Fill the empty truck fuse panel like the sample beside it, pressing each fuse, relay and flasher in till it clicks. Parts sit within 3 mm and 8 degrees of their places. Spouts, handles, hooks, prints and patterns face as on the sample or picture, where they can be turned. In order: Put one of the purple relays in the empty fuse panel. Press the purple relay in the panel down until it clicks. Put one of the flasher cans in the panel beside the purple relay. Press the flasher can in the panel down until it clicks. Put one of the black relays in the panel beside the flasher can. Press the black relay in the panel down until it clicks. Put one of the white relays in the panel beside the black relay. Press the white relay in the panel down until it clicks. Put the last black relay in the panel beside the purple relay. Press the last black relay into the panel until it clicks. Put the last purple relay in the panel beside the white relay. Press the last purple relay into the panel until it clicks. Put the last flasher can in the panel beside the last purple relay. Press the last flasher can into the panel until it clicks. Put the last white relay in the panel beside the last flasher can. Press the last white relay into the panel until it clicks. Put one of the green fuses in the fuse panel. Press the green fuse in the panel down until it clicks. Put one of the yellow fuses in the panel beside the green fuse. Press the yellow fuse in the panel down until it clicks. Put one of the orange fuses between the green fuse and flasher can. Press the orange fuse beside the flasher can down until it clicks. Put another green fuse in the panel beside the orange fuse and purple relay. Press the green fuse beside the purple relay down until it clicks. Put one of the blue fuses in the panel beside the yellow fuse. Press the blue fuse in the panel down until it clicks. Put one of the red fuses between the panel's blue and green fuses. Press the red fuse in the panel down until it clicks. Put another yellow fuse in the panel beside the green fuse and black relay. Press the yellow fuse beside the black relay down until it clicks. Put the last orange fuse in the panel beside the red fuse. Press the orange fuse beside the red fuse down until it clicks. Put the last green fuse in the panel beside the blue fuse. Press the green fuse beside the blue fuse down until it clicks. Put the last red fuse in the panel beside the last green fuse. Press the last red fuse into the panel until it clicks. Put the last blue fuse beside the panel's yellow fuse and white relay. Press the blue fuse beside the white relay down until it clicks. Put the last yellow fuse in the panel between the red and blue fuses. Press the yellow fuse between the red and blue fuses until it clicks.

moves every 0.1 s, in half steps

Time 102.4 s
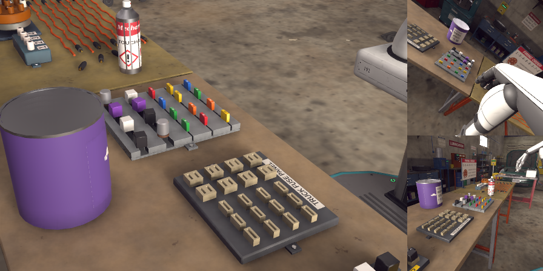C531 R546571561501600500411501454136t521485675i530648677m506649678r482650673l460647646e669491548

hold
B504501501
B515504502
B531507504
B544510506
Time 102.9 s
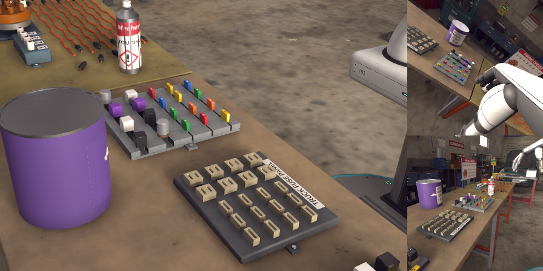C531 R539571555500600499412500453136t521484675i530648677m506649678r482650673l460647646e664491543

B552512507
B556514508
B554513508
B550512507
B540509505
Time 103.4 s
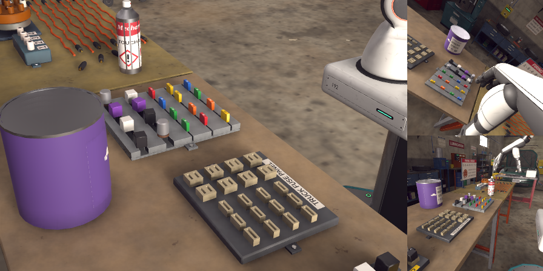C531 R517572531501600500413501451136t521484675i530648677m506649678r482650673l460647646e642491524

B526506504
B511503502
hold
hold
hold
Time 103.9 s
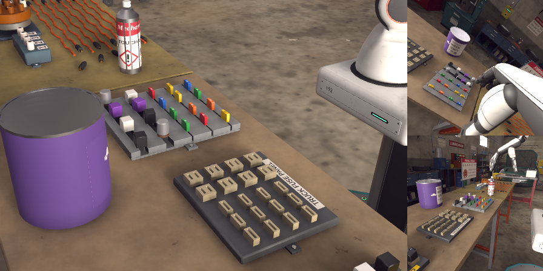C531 R514571528501600500413501450136t521484675i530648677m506649678r482650673l460647646e637491519

hold
hold
hold
hold
R500508500e500508500
R500522500e500522500
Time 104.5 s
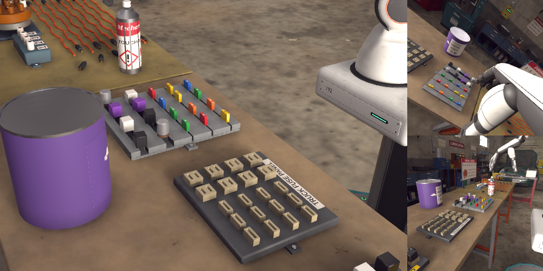C531 R514572528501600500413501450136t521484675i530648677m506649678r482650673l460647646e637491519

R500538500e500536500
R500548500e500542500
R500550500e500542500
R500544500e500540500
R500540500e500540500
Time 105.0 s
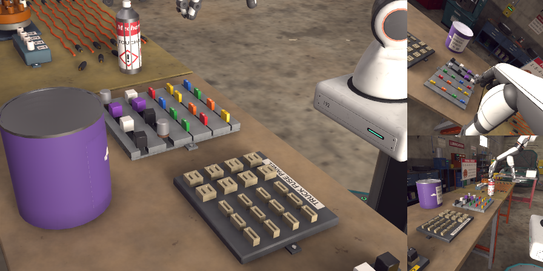C531 R514584528501600500413501450136t521484675i530648677m506649678r482650673l460647646e637502519

R500540500e500542500
R500538500e500542500
R499530502e503542499
R501516503e503532499
hold
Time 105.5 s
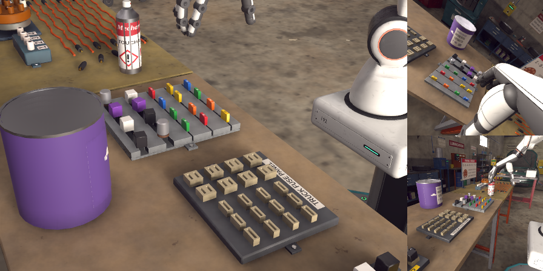C531 R514593528501600500413501450136t521484675i530648677m506649678r482650673l460647646e637512519

hold
hold
hold
hold
hold
Ri501500500m501500500r500482502l500495503
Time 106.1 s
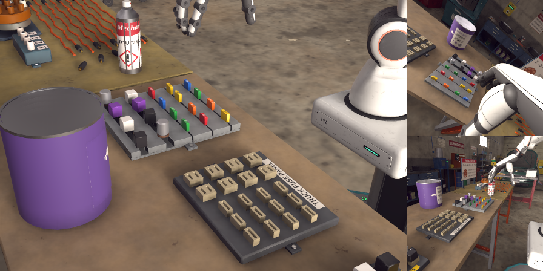C531 R514593528501600500413501450136t521484675i530648677m506649678r482649673l460647646e637512519

Ri503500500m502500500r500445491l503462510
Ri503500500m503500500r502415453l509421491
Rr504433429l510418449
Rr502473441l505455435
Rr501495474l500493457
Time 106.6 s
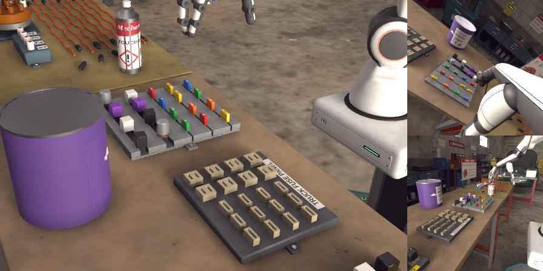C531 R514593528501600500413501450136t521484675i533648677m509649678r485558601l469553596e637512519

Rr501499495l500504485
R498500499t500501500i501497501m500499500r501500494l501501493
R487504491t500506501i501490501m500493500r500501494
R469508477t500511501i500486501m500488500
R451514465499500502500t500515501i500489500m500488500
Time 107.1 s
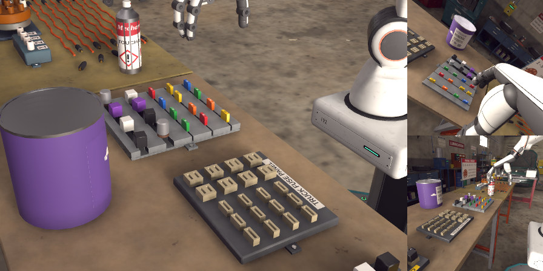C531 R509594525501600500413501450122t522494676i534635678m509639678r486557594l470556585e635512521

R438518458t500513500i500490499m500488500
R434520454498498504500t500512500i500489500m500488500
R432520453t500513500i500489500m500488500
R430520452t500513500i500487500m500488500
R431518455497500505500t500511500i500488500m500488500
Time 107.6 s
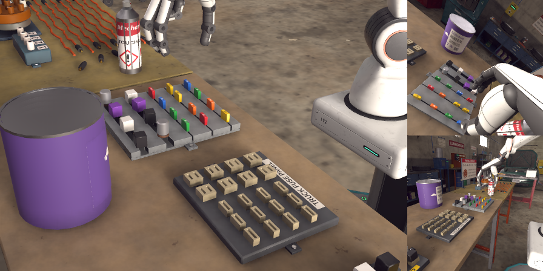C531 R491600512501600500414501449082t522515677i534616678m509620678r486557594l470556585e618509526

R431518455t500510500i500488500m500488500
R432518453497498505500t500510500i500488500m500488500
R434518454t500509500i500488500m500488500
R437518456t500509500i500488500m500488500
R447514463499500506500t500509500i500494500m500488500
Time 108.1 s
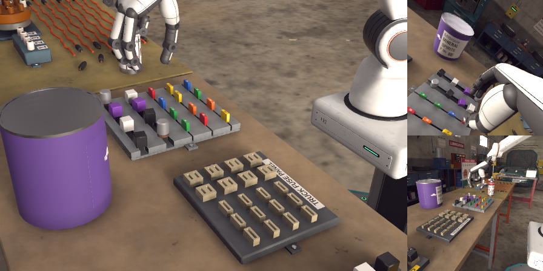C531 R473605500499600499414499448047t522530677i534597678m509600678r486557594l470556585e600510526

R459510471t500510500i500494500m500495500
R476504485t500509500i500496500m500495500
R491500495498500504500t500503499i500496499m500497499r500500499l500500499
Rt500499500i500499500m500499500r500500499l501500500
R502498501t499500500i500499500m500499500
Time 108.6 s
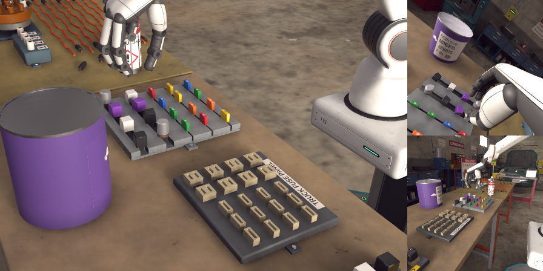C531 R468607497497600498415497448034t522537676i534592678m509594678r486557593l470556584e594511525

Rt500510498i499496499m500496499r500501498l500500498
Rt500501500i500501500m501500500r500500499l500500499
Rt500501500i501500500m500499500r500500501l500500501
R504498502t501505499i500498499m500497499r500500499l500500499
Rt500498500i500501500m500501500r500500501l500500501
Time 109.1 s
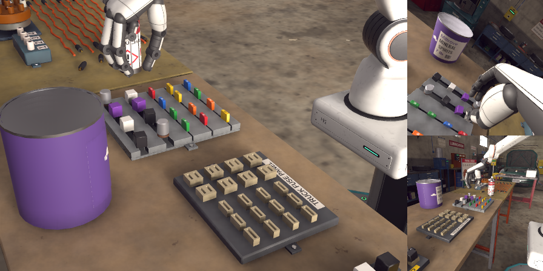C531 R469607497497600498415496448024t522544675i534590677m509590677r486557592l469556583e595511525

Rt500498501m500502501
hold
hold
R495488497i500501500
R487480491t500504499i500499500m500497499r500500499l501500499
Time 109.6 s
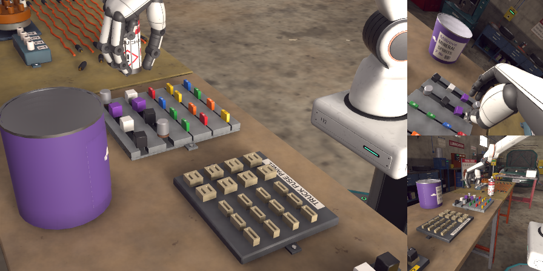C531 R468605497497600498415496448031t521541677i534593678m509593678r486557594l469556585e594511525

R466484478t500501500m500498500r500500501l501500500
R451500468t500503499i499500500m500499499r500500499
R455534470500498500500t500506499i500498500m500498499r500501497l500500498
R468562479t501510498i500497499m500496498r500500496l501500496
R485568490m500496499r500500496l501501496
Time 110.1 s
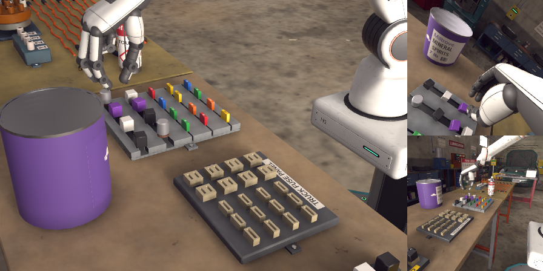C531 R458613490498600499415498447017t522550675i533589677m509588676r486557590l470556581e583515523

R496558495t500494502i500501501m500502502r500500503l500500502
R501542498t499491502m500504502r500500503l500500503
R502526501m500503501r500500503
R502512501r500500501l500500501
hold
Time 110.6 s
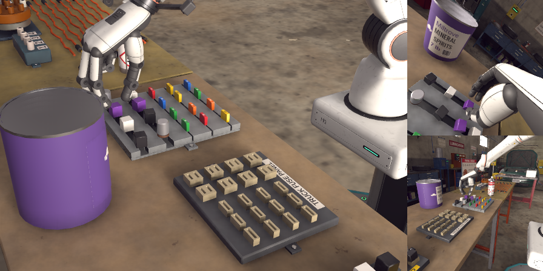C531 R457622490497600498415497447027t521542677i533591678m509591678r486557593l470556584e579516523

hold
hold
hold
R502504501
R502510501
R502514501
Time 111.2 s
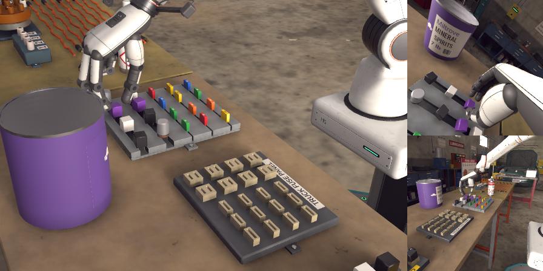C531 R457623490497600498415497447027t521542676i533591678m509591678r486557593l469556584e578517523

R502514501t500503500i500496500m500497500
R502510501t500505500i500494500m500495500
R503506499i500494500m500495500
Rt500504500i500498500m500495500
Rt501509497i499494498m500496498r500500499l501500499
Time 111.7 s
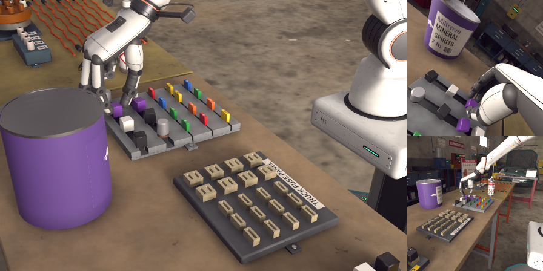C531 R457625489497600498415496447019t521546677i534587679m509587679r486557593l469556584e577517523

R504500502t502519494i498489496m500492496r500500496l501500496
Rt503526491i498486495m499488494
Rr500500496l501501496
Rt503526491r500500496l501501496
Rr500500496
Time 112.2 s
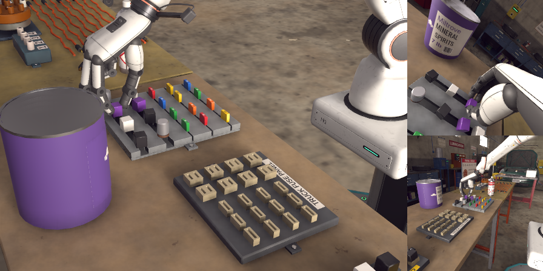C531 R457626489497600498415497447017t522548676i534586678m509586677r486557587l470557578e578517523

R502496501i497486495r500501496l500501497
R502480501r499501496l500501497
R506458497
R526440480i498486495r499501497l500501497
R549436458
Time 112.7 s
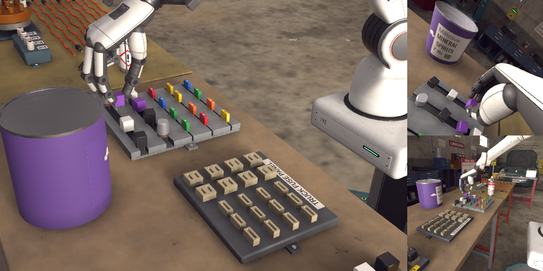C531 R461617487497600498415496448016t522548676i534585678m508586677r486558581l469558574e582515523

R576452434
R595476419500502500500t502525491r500502499l500501499
R599494414
R600498413
R599500414r500502499
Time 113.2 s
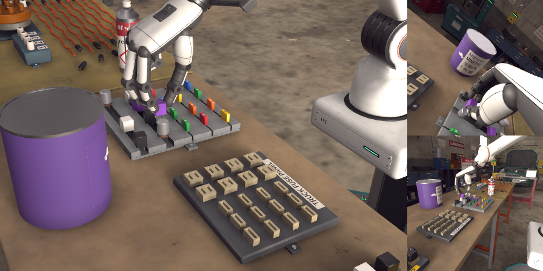C531 R486612464496600499414496449016t522548676i534585678m508586677r486560580l469560572e602510522

R603500412
R599498414498500499500
R600498413
R599502412
R590506419
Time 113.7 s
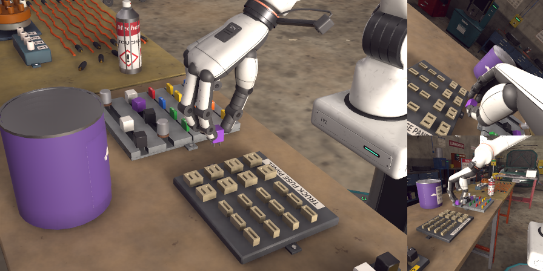C531 R513612441495600499414495449016t522548676i534585678m508586677r486561580l469560572e613509526

R579514431
R566522444
R537530468
R516530486
R504518497
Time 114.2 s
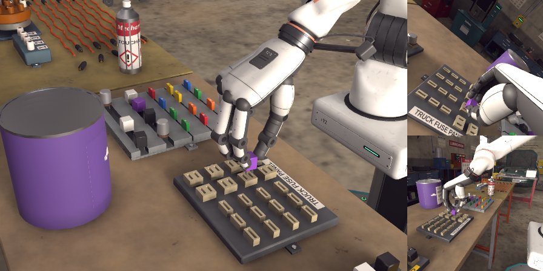C531 R525619430495600499414495448016t522548676i534585678m508586677r486561580l469560572e613509525

Rt501518494i498489497m500492497r499500499
R499500502498502499500t500516495i498490497m500493497
hold
R501500503
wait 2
R499498502
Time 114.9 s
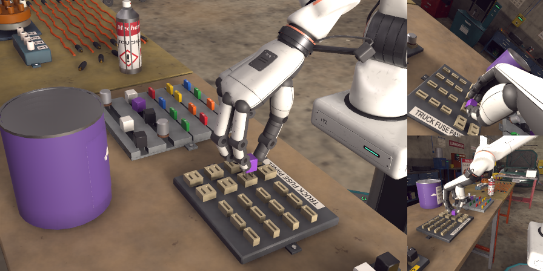C531 R525619431496600498414495449016t522548676i534585678m508586677r485561579l469560572e612509524

R498498504
hold
hold
hold
R500502500502492501500
R501504498503486499500
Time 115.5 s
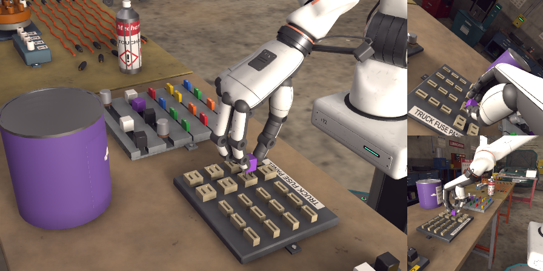C531 R524619431496600498415496447016t522548676i534585678m508586677r485561579l469560572e612509524

R500506500503490499500t500517494
R500506500500496500500t501520493i498488495m500491496
R501506503t501521492
R501506503t501522492m500491496
Rt501525492i498487496m500490496
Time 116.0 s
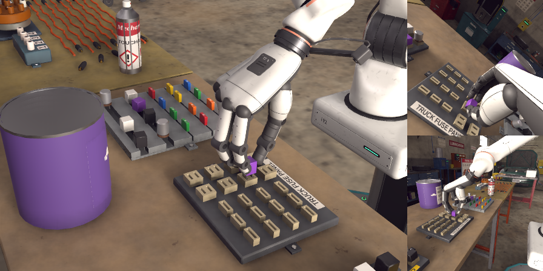C531 R524621431496600499418496443016t521548675i534585677m509586677r485561579l469560572e611509523

R500504500t501525492
hold
Ri497486495
hold
R499508502
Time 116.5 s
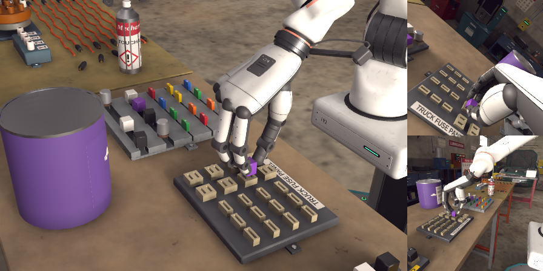C531 R524621430496600499418496443016t521548676i534585678m509586677r485561579l469560572e611509523

R499512502t501519494i498490497m499492497
R499510502t500506498i499496499m500497499
Rt500499500i500501500m500501500
R501504503t500499500i500501500m500501500
R503502504t500499500i500502500m500502500
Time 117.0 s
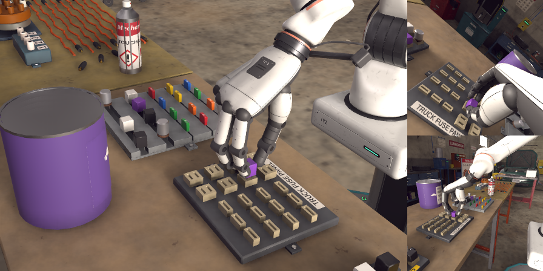C531 R524622430496600499418496443020t521546676i534587678m509587677r485561579l469560572e611509523

R503498504t500498500i500502500m500502500
R501494503m500502500
R501484503t500499500i500501500
R499472502
R492468498501504498500
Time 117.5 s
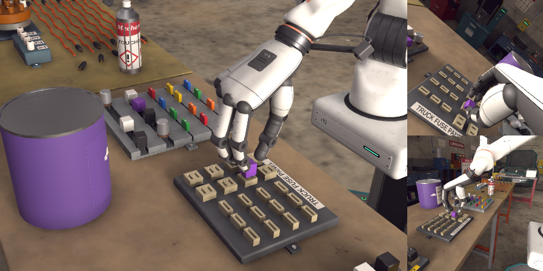C531 R524618431496600499418496444023t521544676i534589678m509590677r485561579l469560572e612509524

R483474493502508496500t500499500i500501500r501499502l500499502
R473484488502510496500r501497509l500497507
R468492488502512496500t500498501i500501500r501499507l500498505
R480504492502508496500m500501501r500499504l502498508
R494512499r499500503
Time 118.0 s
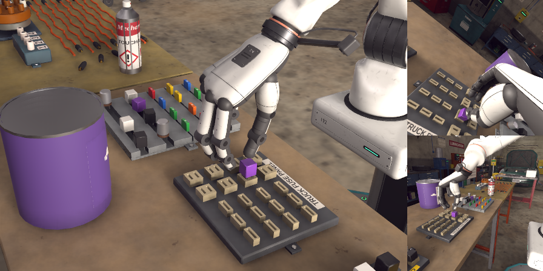C531 R519616428500600501413501450026t521542677i534590678m509590678r486559587l469556581e608509519

R500524504l501498504
R500532504r500500503l500500502
R499538506r500500503l500500502
R500546509r500500503
R500550509
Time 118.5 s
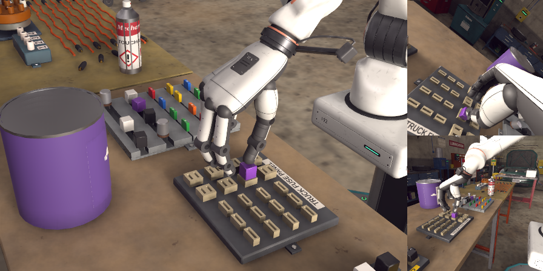C531 R519619428501600500413501450026t521543676i534590678m509591678r486558592l469555585e606509518

Rr500499502
hold
hold
R496522507t503498502
R497498505t503496502i500502500m500502500
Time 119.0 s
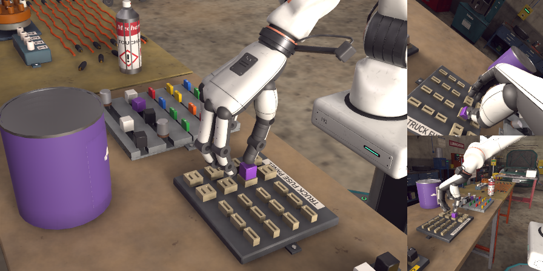C531 R519619428502600502413503450025t521544676i534590678m509591678r486557593l469555585e606510518

R494480508t503495502
R486470518t502495501
R470466540497500505500t500499500
R451474562497500505500t499501499
R441484577497500505500
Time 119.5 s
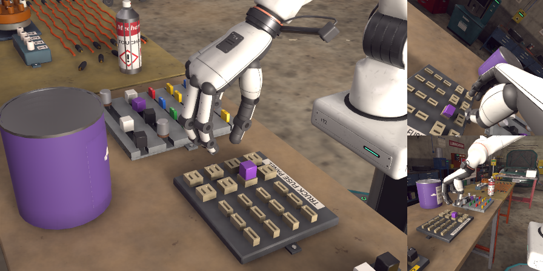C531 R510613438498600500413499450030t522540677i534592678m509592678r486557593l469555585e609509522

R437492582497500505500
R435496581497502505500t499500500
R437500582497502505500
R437504580497500505500
R437508580499500506500
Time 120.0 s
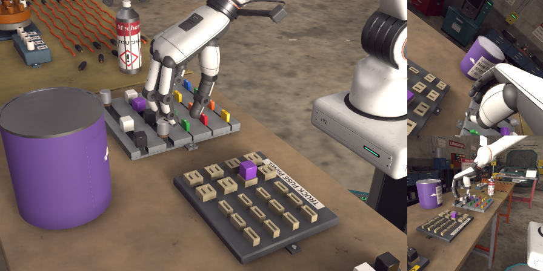C531 R493613459494600496413493451030t521541677i534592678m509593678r486557593l469555585e609509524

R446516569
R459524555500500504500
R476528533
R490526515
R498516504
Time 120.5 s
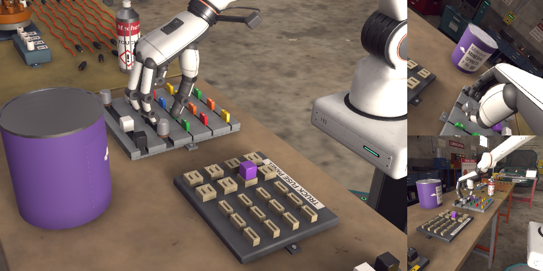C531 R485619469493600496413492451030t521541677i534592678m509593678r486557593l469555585e603510523

hold
R502498501
hold
R502500501
R502506501
R502512501
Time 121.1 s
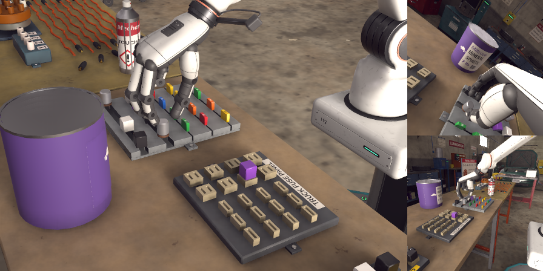C531 R485620469492600496413491451030t521541677i534592678m509593678r486557593l469555585e602510522

R502516501
R502514501t500503500i500497500m500496500
R502512501t500509500i500491500m500491500
R500506500t500503499i500498499m500498499
R500502500t501512497i499494498m500494497r500500498l501500498
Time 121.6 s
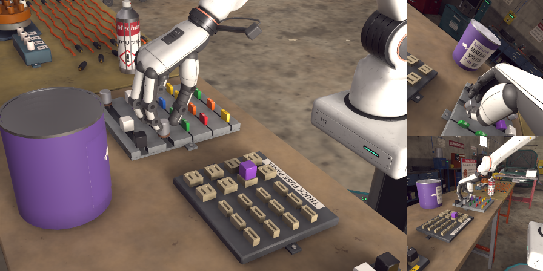C531 R485624469492600496413491451019t521546677i534586678m509587678r486557593l469555585e601510522

Rt502520494i498491497m499490496r500500496l501501496
Rt501516495i499492498m499492497r500500496
Rt501516495i499492498m499492497r500500496l501501496
Rt501517495m500491497r500500496l501501497
Rt501518494r500501496l501501497
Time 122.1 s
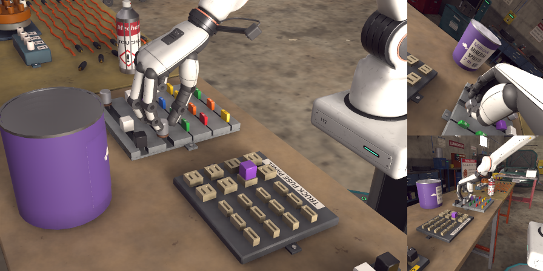C531 R485624469492600496413491451015t522549676i534584677m508586677r486557587l470557579e600510522

Rt501519494i498491497m500490496r500501496l500501497
R502496501r500501496l500501497
R501480503t502520494r500501496l500501497
R504462500t502520493i498490497m499489495r499501497l500501497
R520440488t502522492m499488495r499501497l500501497
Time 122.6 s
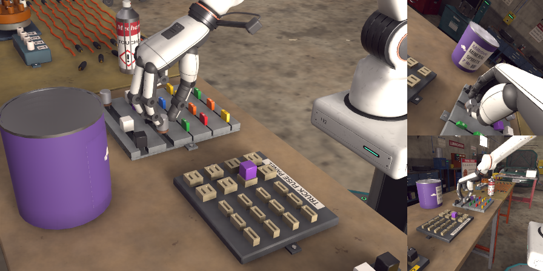C531 R485620469492600496413491451014t522549676i534584677m509586677r486559581l469559574e603510523

R541432474i498489496r499502498
R564446459t502524492i498488496
R583468446500500500500t502525491m500487495r500502499
R590486441m500487494
R591496439
